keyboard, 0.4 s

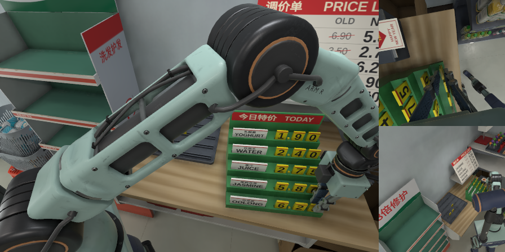R 346 590 280, 1 100 0, -14 0 -99, 15. Base. Camera 658, -4 68 73, 100 5 0

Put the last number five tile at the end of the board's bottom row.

> a18 r67 s11 z42
